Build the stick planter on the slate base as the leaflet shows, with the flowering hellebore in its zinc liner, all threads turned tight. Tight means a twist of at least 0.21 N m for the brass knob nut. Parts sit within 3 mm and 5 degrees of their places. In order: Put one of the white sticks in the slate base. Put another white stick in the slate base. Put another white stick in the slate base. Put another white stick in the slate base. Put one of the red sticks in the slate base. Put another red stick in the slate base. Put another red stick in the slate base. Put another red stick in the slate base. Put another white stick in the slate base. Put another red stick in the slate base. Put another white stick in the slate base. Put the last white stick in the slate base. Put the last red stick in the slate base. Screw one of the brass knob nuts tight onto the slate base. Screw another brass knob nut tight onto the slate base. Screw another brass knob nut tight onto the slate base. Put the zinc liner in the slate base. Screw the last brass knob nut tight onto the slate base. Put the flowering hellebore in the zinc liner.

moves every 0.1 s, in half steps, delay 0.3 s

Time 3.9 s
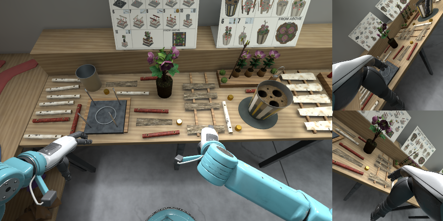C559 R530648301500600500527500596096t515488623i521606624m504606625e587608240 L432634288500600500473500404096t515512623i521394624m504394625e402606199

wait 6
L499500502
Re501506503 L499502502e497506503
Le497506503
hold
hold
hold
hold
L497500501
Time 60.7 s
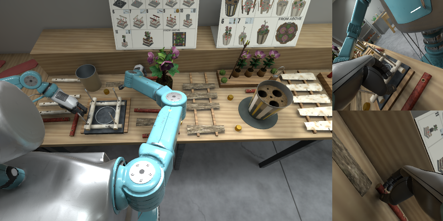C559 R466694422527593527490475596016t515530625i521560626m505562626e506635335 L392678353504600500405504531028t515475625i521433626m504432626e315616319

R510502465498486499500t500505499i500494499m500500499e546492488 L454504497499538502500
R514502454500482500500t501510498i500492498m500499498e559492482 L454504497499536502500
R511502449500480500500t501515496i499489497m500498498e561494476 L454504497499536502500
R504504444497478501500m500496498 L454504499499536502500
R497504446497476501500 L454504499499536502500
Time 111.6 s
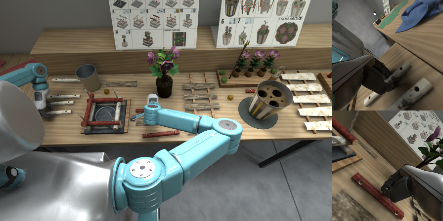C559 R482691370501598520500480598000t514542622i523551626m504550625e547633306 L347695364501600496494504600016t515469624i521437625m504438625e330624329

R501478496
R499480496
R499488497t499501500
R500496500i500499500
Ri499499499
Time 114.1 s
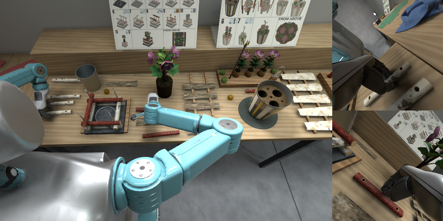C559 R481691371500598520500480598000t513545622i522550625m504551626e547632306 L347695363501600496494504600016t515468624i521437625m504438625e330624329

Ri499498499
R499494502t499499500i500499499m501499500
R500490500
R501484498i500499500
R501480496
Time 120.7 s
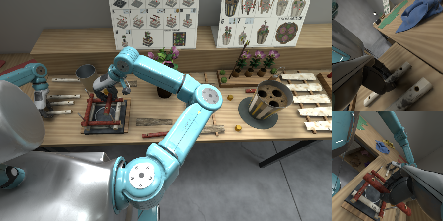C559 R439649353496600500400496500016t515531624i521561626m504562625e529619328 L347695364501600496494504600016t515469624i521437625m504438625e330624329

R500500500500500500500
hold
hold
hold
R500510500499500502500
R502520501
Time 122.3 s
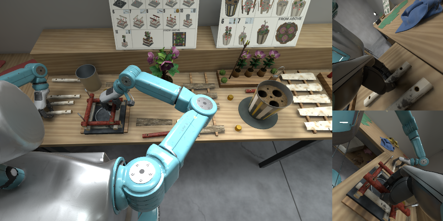C559 R438671354495600499400495498016t514531624i521562626m504562625e528630327 L347695364501600496494504600016t515469624i521437625m504438625e330624329

R500500500500500500500t500498500i500502500m500503500
R500500500t500495500i500506500m500505500
Rt501497500m500503500
Ri500503499
R500496500 L500496500
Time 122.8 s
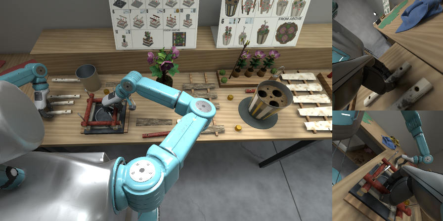C559 R438677354495600499400495498022t514528625i521565626m504566625e528634325 L347695364501600496494504600016t515469624i521438625m504438625e330624329

R502478501 L503478499
R507456498 L507452498
R530438493501500498500 L523424493
R558430486499500497500 L541402486e484450499
R587448479499500497500 L552390484500502500500e491434501
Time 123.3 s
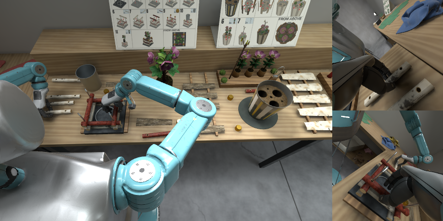C559 R439672354495600500400495498028t515525625i521568625m504568625e528632326 L348690363501600496494504600016t515469624i521438625m504438625e329622328

R605472477499500496500 L556388483e504420506
R610490476499500496500 L556388483e513412504
R603498476499500496500 L559392482e520424505
R579502480 L573410478498502499500e527446507
R551502488 L589434473e538460513
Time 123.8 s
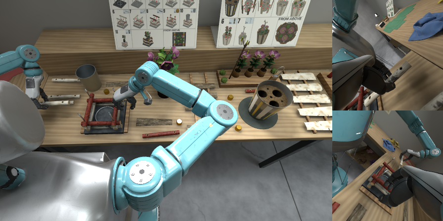C559 R461661349498600500400498498028t515525625i521568625m504568625e544624313 L361662359500600497495503600016t515469624i521438625m504438625e327603328

R525500496 L603466470498502499500e547476518
R509500499 L615488465e556490523
R500502500501500498500 L620502463499502497500e563500526
L620508465499502497500e569508526
L615514465499502497500
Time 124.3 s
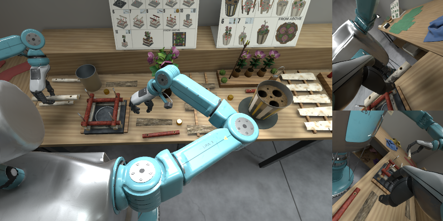C559 R474660346499600500400499498028t515525625i521568625m504568625e551621304 L383647353500600496497504600016t515469624i521438625m504438625e335594331

L608516467
L582516475
L554510484500502500500
R500500500 L526506492
L509502499501500498500
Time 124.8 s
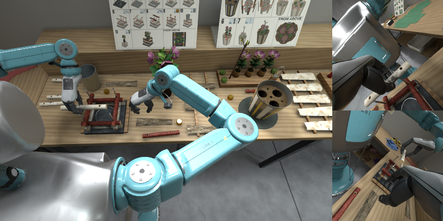C559 R474661346500600500400500498028t515525625i521568625m504568625e551622304 L415650343500600495498505600016t515469624i521438625m504438625e357597337

L500500500
hold
hold
hold
L500506500
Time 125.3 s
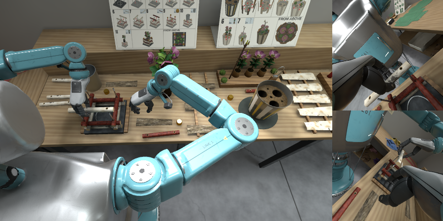C559 R474661346500600500400500498028t515525625i521568625m504568625e551621304 L418651342501600496499504600016t515469624i521438625m504438625e359598338

L500514500499498497500
L500522500499498496500
L500524500
L500526500
L500528500
L500540500
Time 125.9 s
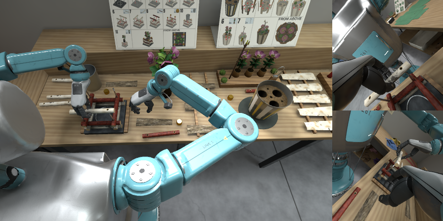C559 R474661346500600500400500498028t515525625i521568625m504568625e551622304 L418654342503600495498505600016t515469624i521438625m504438625e358599338

L500558500
L501564498t500495499i500503499m500502499
L501556498t499500500i500501500m500501500
L502536501t500501500i500499500m500499500
L500514500t500501500i500498500m500498500
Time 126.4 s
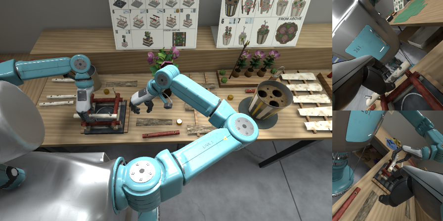C559 R474661346500600500400500498028t515525625i521568625m504568625e551622304 L418667342502600495498505600016t515469624i521438625m504438625e359608339

Lt500501500i500497500m500497500
L500500500t500502500i500497500m500497500
Lt500504500m500496500
Li500498500
Lt500502500
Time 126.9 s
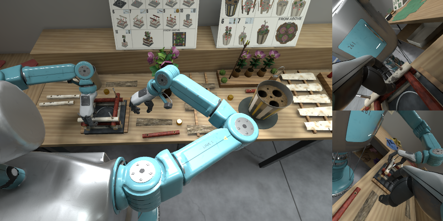C559 R474661346500600500400500498028t515525625i521568625m504568625e551621304 L418672342503600495498505600022t515472625i521435625m504435625e359611339

R499500489500492500500i500499500 L500486500
R498500470500476500500 L500462500
R497500446499458502500 L496428505499494502500e491458497
R497500427497440501500 L487398514499482502500e479444495
R504500425497426501500 L475402530500464500500e459450490
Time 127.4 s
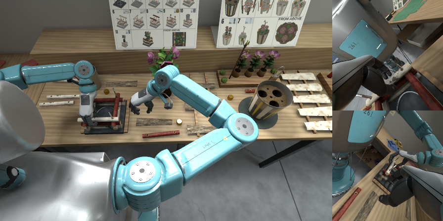C559 R474661343500600500401500490027t515525625i521568625m504568625e551622304 L418668342503600495498505600027t515475625i521433625m504432625e359609339

R511500436499420502500 L461434548500442500500e436466483
R520500452497420501500 L450466561500426500500e425480479
R530504468498420499500 L447488564500422500500e424492476
R540518488498420499500 L447498564500422500500
R551536507498420499500 L448500565499422502500
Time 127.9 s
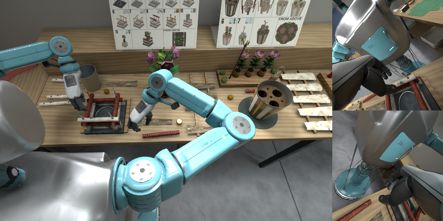C559 R475661327498600500422498437027t515525625i521568625m504568625e550623305 L412649350503600497465504594027t515475625i521433625m504432625e350599337

R559558524496424499500e478508526 L449500563499422502500e443498470
R564578541498428499500e480490527 L447500562500424500500e443492468
R559578543499438497500e483484526 L447500562500424500500e448492467
R545560534499454497500e485488520 L447500562500422500500e453492469
R528536522501474498500e492492512 L449504563500422500500e460490469
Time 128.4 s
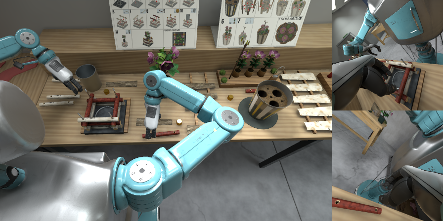C559 R490673329499600496490496401027t515525625i521568625m504568625e544625313 L396648369504600499408504540027t515475625i521433625m504432625e329598328

R513516511503490499500e496494505 L449512563500422500500e467490474
L449524563502422501500e474492478
L449538563502422501500e482490483
L449554563500424500500e495492496
L449564563500424500500e505494504
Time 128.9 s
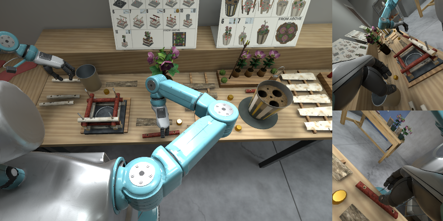C559 R496682334501600496512496401027t515525625i521568625m504568625e542623316 L382651386504600501405504468027t515475625i521433625m504432625e319595321

Re500504500 L449572563502422501500e513506513
R500500500 L449572563502422501500e519518519
L451572564502424501500e526532528
L452570562502426501500e531544532
L460562554502436501500e529552527
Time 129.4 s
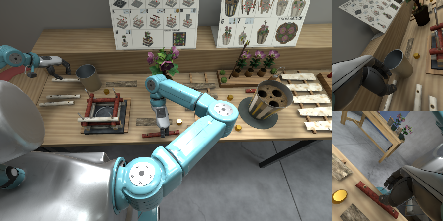C559 R496682334501600496512496401027t515525625i521568625m504568625e542624316 L368668403503600503450504413027t515475625i521433625m504432625e320597322

L472544539501452503500e526544522
L482528521501472503500e520524515
L492512510501488503500
hold
hold
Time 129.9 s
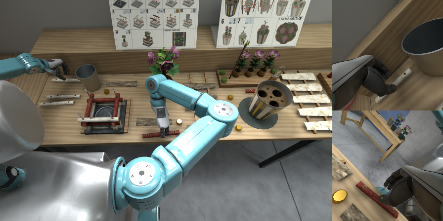C559 R496682334501600496512496401027t515525625i521568625m504568625e542624316 L359681415501600504498504400027t515475625i521433625m504432625e327607328

hold
hold
R499522502e496498505 L500518506
R501542503e493498508 L498536512
R501550503e491506508 L498546512
R501546503t500503500i500498500m500497500 L501544511
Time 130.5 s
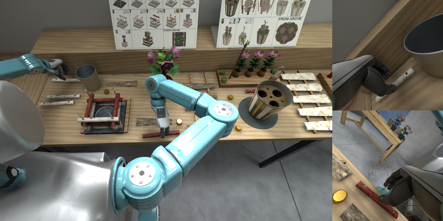C559 R496682334501600496512496401027t515525625i521568625m504568625e542624317 L358682416500600504500504400027t515475625i521433625m504432625e328608329

R500540500t500506500i500496500m500495500 L500538506500502500500
R500532500 L499532502
R499518502t500505500i500496500m500495500 L499522496500500500500
Rt500499500i500496500m500495500 L499514489
Rt500501500i500499500m501500500 L499506489
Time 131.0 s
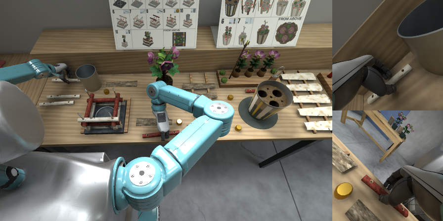C559 R497694334501600496512496401021t515529625i521565625m504565625e540627318 L358693418500600504499504400027t515475625i521433625m504433625e332615331

Rt500505498i500498499m501499499
Rt501511497i500496498m501499498 Lt501500500
Rt501511497m500497499 Lt500497500i500502500m500503500
Ri500495499 Lt500495500i500504500m500505500
Rm500496499 Lm500505500
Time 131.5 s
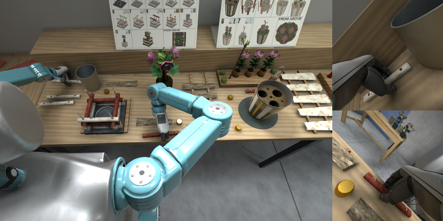C559 R496695334501600496512496401017t515531624i521563625m504563625e539627318 L358695416500600504499504400027t515474624i521433625m504432625e331615330

Lt500495500i500504500m500505500
Lt500495500i500504500m500501500
R500502500 Lt500500499i500504500
Lt500498499i499500500m500502499
Lt501494498i499502499m500504499
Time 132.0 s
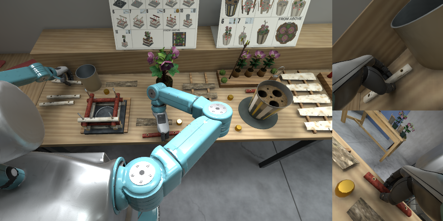C559 R496695334501600496512496401016t515532624i521563625m504563625e539627318 L358695416500600504499504400019t515471625i521437625m504437626e331615330

Lt501489498i500504499m500504499
Lt501487497i500506498m500504499
hold
Lm500505498
hold
hold
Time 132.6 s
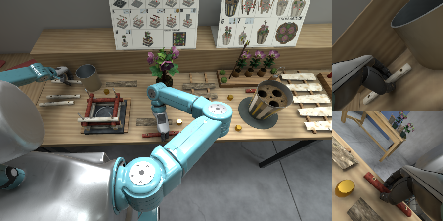C559 R496695334501600496512496401016t515532624i521563625m504563625e539627318 L358695416500600504499504400016t515469624i521438625m504437626e331615330

hold
hold
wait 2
L499478502
L499450502
L500414500e482448492
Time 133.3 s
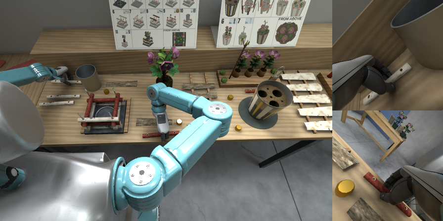C559 R496695334501600496512496401016t515532624i521563625m504563625e539627318 L358695416500600504499504400016t515469624i521438625m503438625e331615330

L500388500e481434487
L500374500e484432486
L503374499
L519382487
L542398476498498499500
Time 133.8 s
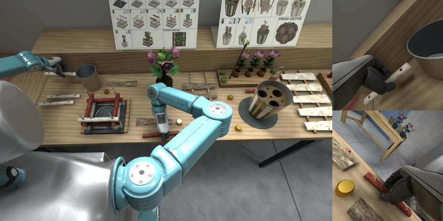C559 R496695334501600496512496401016t515532624i521563625m504563625e539627318 L358672416500600504499504400016t515469624i521438625m503438625e327602328

L574438457e511450493
L600476441499498502500e521460501
L609496434499496502500t500489497e529470508
L611502434e540474513
L611500434498498499500e549474517
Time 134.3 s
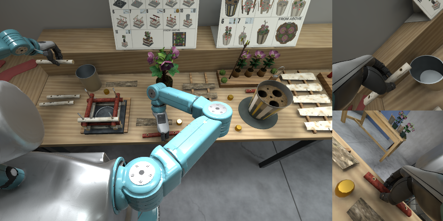C559 R496695334501600496512496401016t515532624i521563625m504563625e539627318 L370651409500600504500504400016t515469624i521438625m503438625e326591325

L609500434498496499500e553480518
L611500434e563480519
L611500434500498500500e576480519
L608500435500496500500e579482516
L601500439e576488513
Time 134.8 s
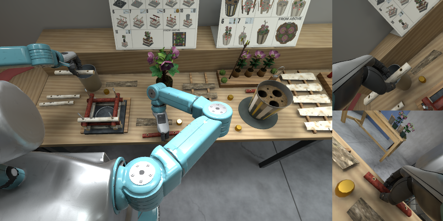C559 R496695334501600496512496401016t515532624i521563625m504563625e539627318 L402651389500600504503504400016t515469624i521438625m503438625e341582329

L577500454498498499500e564494509
L551500469
L524502485
hold
Lt499490497i500506498
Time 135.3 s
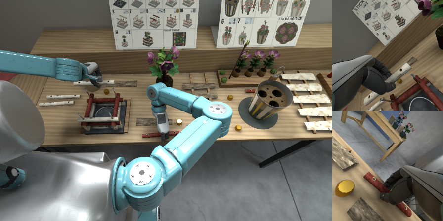C559 R496695334501600496512496401016t515532624i521563625m504563625e539627318 L424651376500600504506504400016t515469624i521438625m503438625e357580332

hold
Rt502508498i499494498m500496498
hold
hold
L500504500t502489497
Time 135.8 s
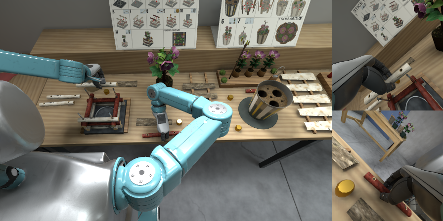C559 R496695334501600496512496401016t515532624i521563625m504563625e540627318 L426651375500600503506503400016t514469624i521439625m503438625e359580332

L502514501501498503500
L502522501
L500524500499498502500
L500526500
L500528500
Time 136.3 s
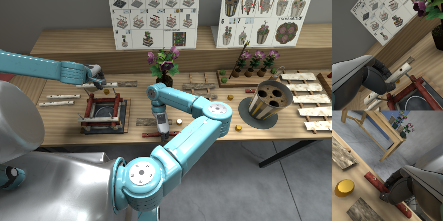C559 R496695334501600496512496401016t516532624i521563625m504563625e540627318 L426653375499600504507504400016t515469624i521439625m503438625e361581333

L500540500
L500558500
L500566500t500494498i500503499m500502499
L502556501t501500500i500501500m500501500
L500536500t500501500i500499500m500499500
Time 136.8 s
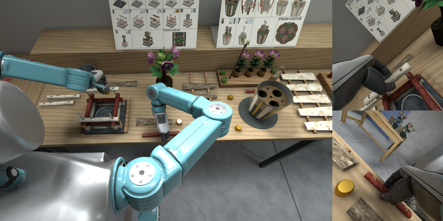C559 R496695334501600496512496401016t516532624i521563625m504562625e540627318 L426662375498600503507503400016t515469624i521439625m503438625e362585335

L500514500t500501500i500498500m500498500
Lt500502500i500497500m500497500
Lt500503500i500497500m500497500
Lt500504500i500497500m500496500
Rt500508498i500494498 Lt500502500i500497500
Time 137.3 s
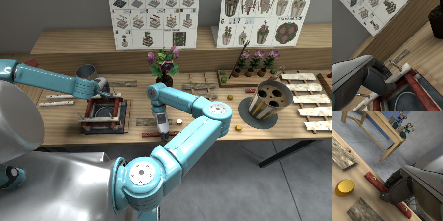C559 R496695334501600496512496401016t516532624i521563625m504562625e540627318 L426672375498600503507503400020t515471624i521437625m503436626e363592337

hold
L500488500m501500500
L500462500
L490430503
L475404506e467442478
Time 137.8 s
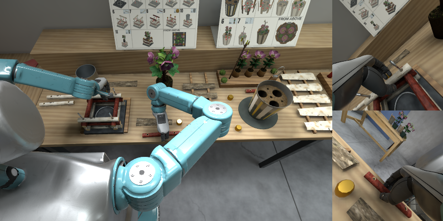C559 R496695334501600496512496401016t516532624i521563625m504563625e540627318 L426671375498600503507503400028t515475624i522433625m504432626e363592337

L444404515e440442471
L410430522500502500500e410462467
L382466530e393488466
L373494533500502500500e392504463
L375518532e400520464
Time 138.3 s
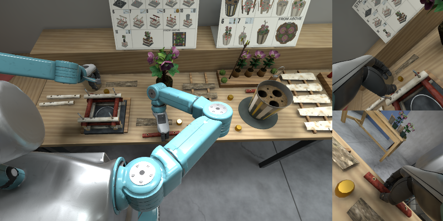C559 R497695334501600496512496401016t515532624i521563625m504563625e540627318 L415650378499600504506504400027t515475624i522432625m504432626e349580331

L380544529500502500500e410538467
L389568528e427546473
L402586526500502500500e445554481
L415596522e454560486
L421600520e458572486
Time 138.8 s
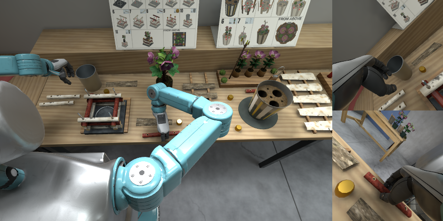C559 R496695334501600496512496401016t516532624i521563625m504563625e540627318 L382657386499600504505504400027t515475624i522432625m504432626e324587322

L433586517503500499500e467568487
L452564511e482544492
L472536507e491522495
L490514503500500500500
L497504501
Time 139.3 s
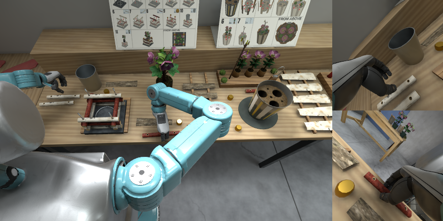C559 R496695334501600496512496401016t516532624i521563625m504563625e540627318 L363680391500600504504504400027t515475624i522432625m504432626e315602319

hold
hold
hold
L501516498
L501536498
L499544497
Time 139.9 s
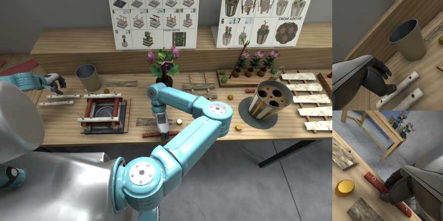C559 R496695334501600496512496401016t516532624i521563625m504563625e540627318 L361682391500600504504504400027t515475624i522432625m504432626e314603318

L499542497
L501538498
L503532499
L501522503
L500512506
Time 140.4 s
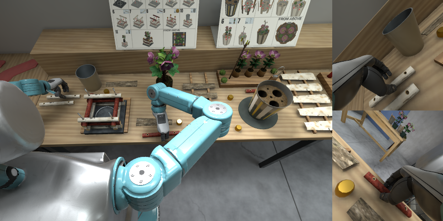C559 R496695334501600496512496401016t516532624i521563625m504563625e540627318 L361692391500600504504504400027t515475624i522432625m504432626e315610320

L499506504
hold
Lt500497500i500502500m500503500
Lt500495500i500504500m500506500
Lt500495500
Lt500494500i500504500m500506500
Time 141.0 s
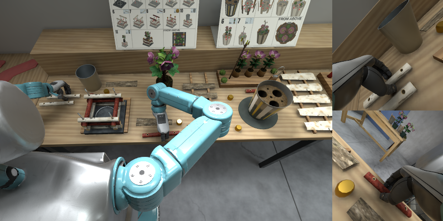C559 R496695334501600496512496401016t515532624i521563625m504563625e540627318 L361695391500600504504504400027t515475624i522432625m504432626e316612320

Lt500495500i500504501m500506500
Lt500500499i500504500m500501499
Lt500497499i500501500m500502499
Lt500493498i499502498m500503498
Lt500488497i499504498m500504498
